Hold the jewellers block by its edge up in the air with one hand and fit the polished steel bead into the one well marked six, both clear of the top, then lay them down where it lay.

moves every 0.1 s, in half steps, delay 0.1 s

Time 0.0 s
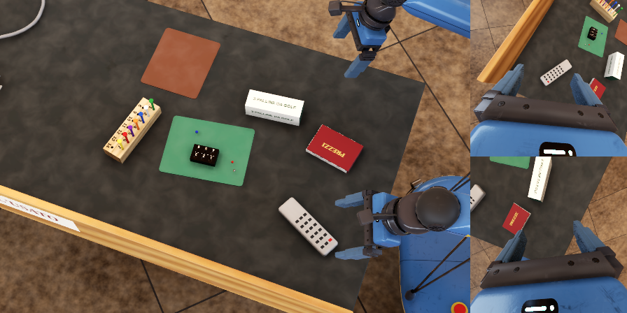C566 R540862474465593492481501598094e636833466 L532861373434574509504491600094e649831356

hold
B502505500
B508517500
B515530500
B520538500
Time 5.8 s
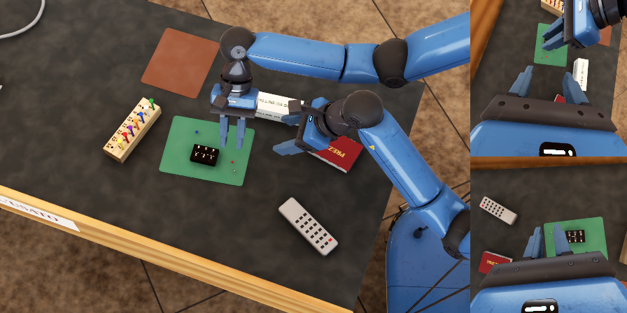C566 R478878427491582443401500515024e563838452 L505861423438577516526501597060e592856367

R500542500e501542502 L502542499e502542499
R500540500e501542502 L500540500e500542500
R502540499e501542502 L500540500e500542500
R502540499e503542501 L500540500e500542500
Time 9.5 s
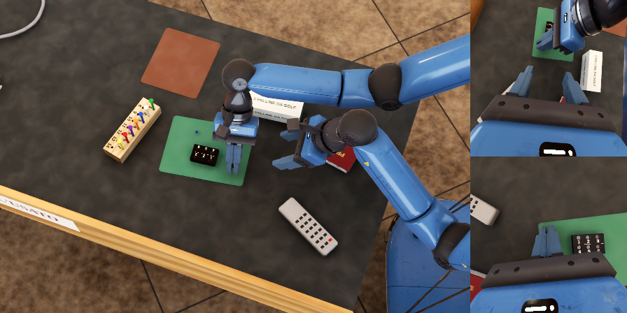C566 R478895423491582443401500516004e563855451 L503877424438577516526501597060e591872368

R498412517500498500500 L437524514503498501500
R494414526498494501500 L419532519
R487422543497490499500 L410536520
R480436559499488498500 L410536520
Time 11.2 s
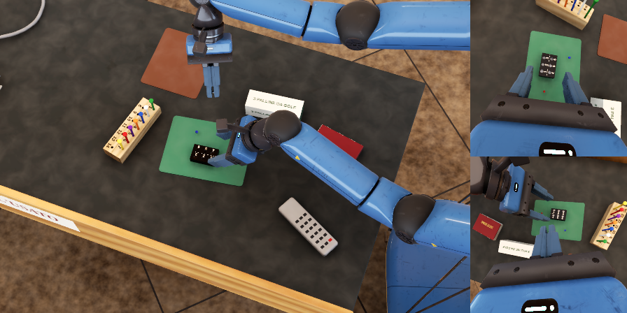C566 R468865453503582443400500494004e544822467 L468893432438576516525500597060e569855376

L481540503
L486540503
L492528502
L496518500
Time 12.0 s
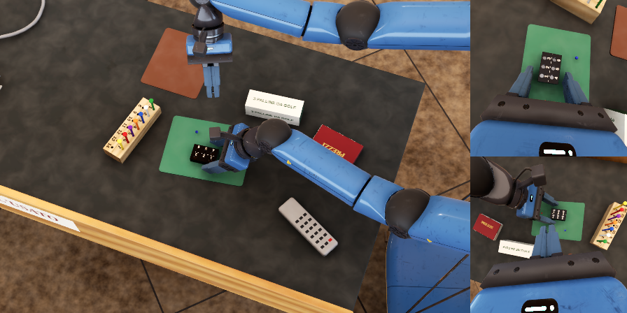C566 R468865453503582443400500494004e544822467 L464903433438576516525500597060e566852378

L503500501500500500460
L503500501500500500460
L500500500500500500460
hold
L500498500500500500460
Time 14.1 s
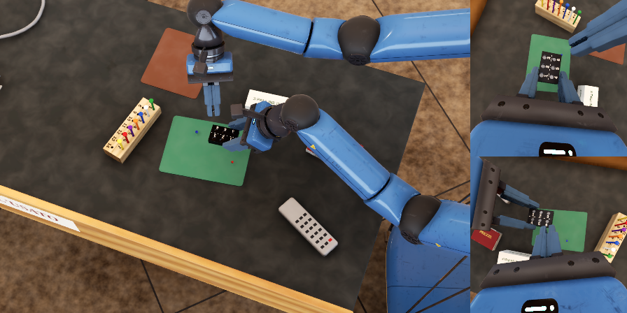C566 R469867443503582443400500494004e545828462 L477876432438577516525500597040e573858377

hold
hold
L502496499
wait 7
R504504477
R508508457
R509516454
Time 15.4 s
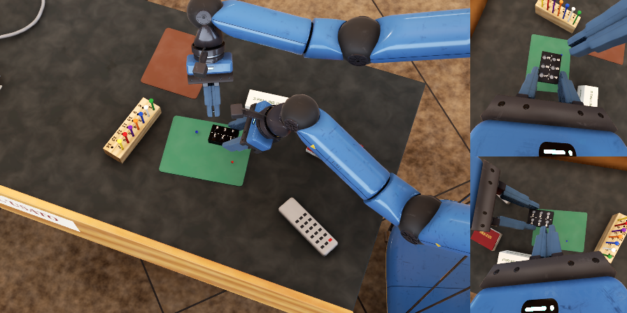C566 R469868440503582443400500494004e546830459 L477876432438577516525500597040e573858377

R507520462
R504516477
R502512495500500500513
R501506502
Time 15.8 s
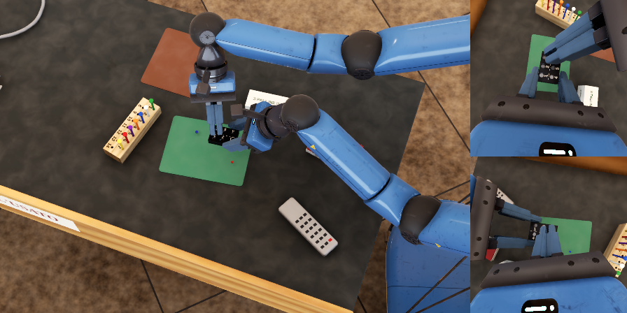C566 R470872433503582443400500494004e547833457 L477876432438577516525500597040e573858377

hold
hold
hold
hold
R501484513
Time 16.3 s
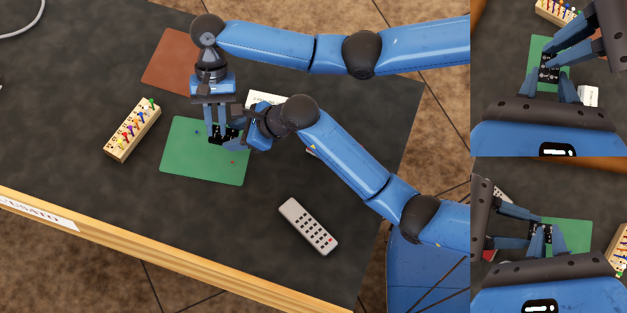C566 R470873433503582443400500494017e547833457 L477876432438577516525500597040e573858377

R499472530502500499500 L498500501501500502500
R497474557507500501500 L488514502
R496482575510500501500 L476532502
R495484583510500501500 L463548502
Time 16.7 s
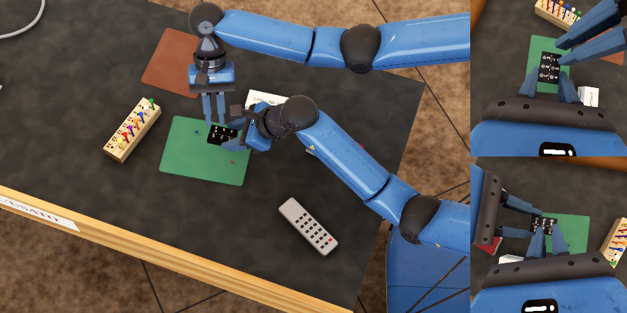C566 R469868442503584446400500494017e546829462 L475879433438576516525500597040e572857377

R496488575509500500540 L455560502
R497490557509500500540 L460568502
R499492535506500499540 L470568500
R502496515503500501540 L484558500
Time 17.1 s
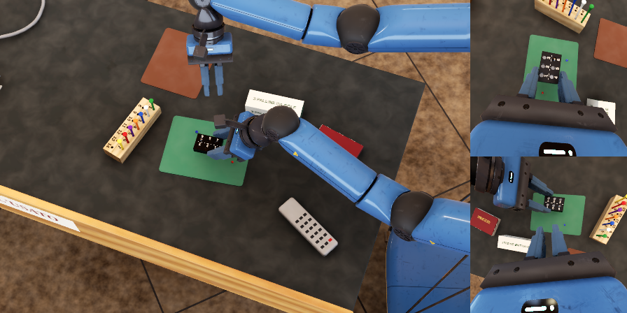C566 R468866457503587451400500494030e544822467 L466893433438577516525500597040e567853377

R502496504501500502540 L495544498
R502500499500500500540 L500526500
R502498499500500500528 L503514501501500502520
L501504502
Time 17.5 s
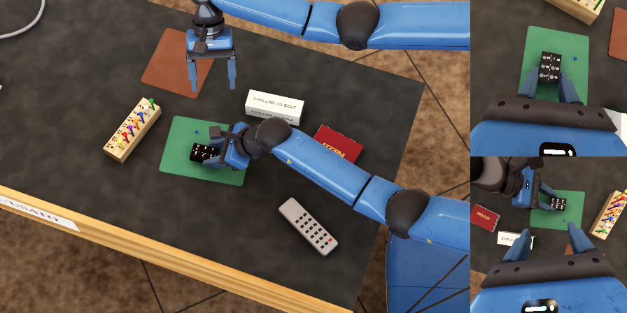C566 R468865458503587451400500494087e544822467 L464902433437576516525500597040e567852378

hold
hold
hold
hold
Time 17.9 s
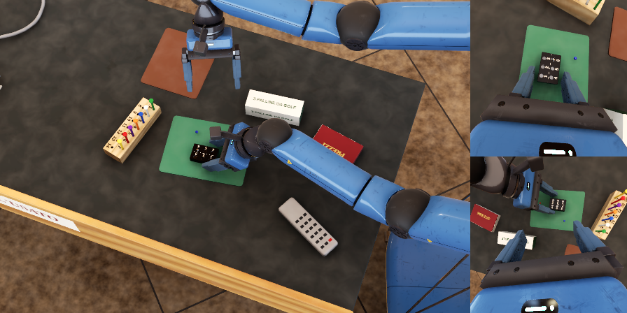C566 R469865458503587451400500494094e544823467 L464902433437576517525499597060e567852378

hold
hold
L504480498
L508456498500500500534
L518436495
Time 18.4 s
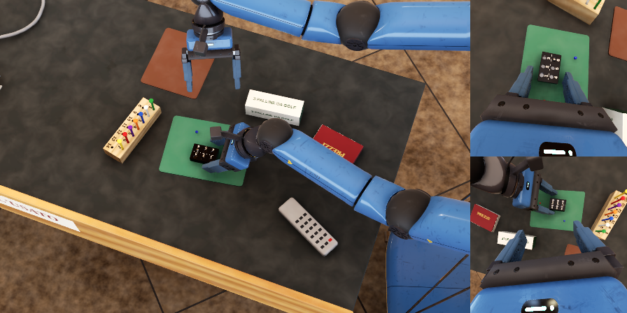C566 R468866458503587451400500494094e544823467 L465899433437576517525499597060e567853377

L530426493
L534424491
L534430491
L526446493
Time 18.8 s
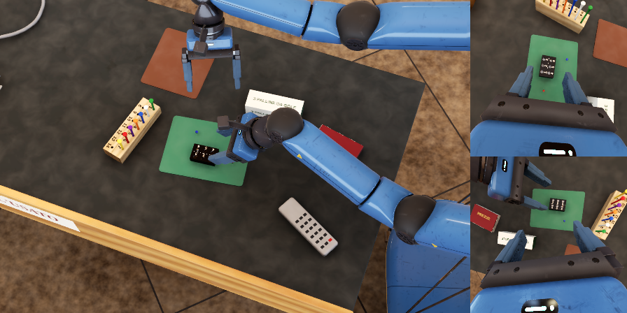C566 R469865458503587451400500494094e544823467 L471884431437576517525499597060e571857376

L516468496
L506486499
hold
L500498500
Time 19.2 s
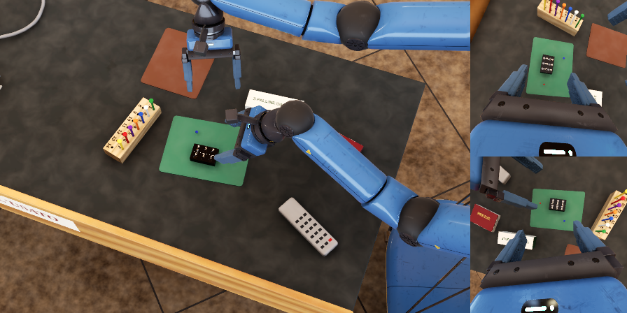C566 R469865458503587451400500494094e544823467 L474878431437576517525499597094e572858376

hold
hold
hold
hold
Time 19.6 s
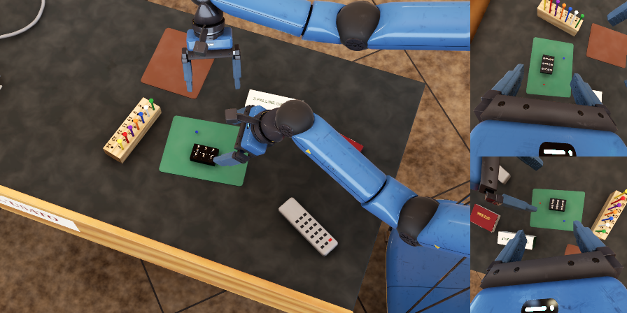C566 R469865458503587451400500494094e544823467 L474877431437576517525499597094e572858376

hold
hold
hold
hold
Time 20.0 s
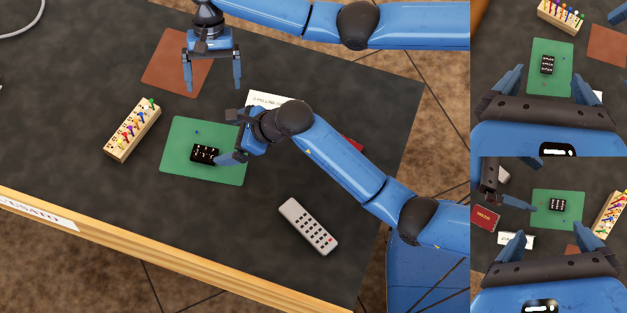C566 R469865458503587451400500494094e544823467 L474877431437576517525499597094e572858376

done
